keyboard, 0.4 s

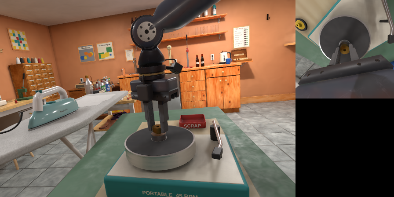R 7 159 421, 0 100 1, 80 0 -60, 29. Base. Camera 303, -2 20 98, 99 12 0

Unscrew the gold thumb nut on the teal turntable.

> d1 r1 k1 q47 x11
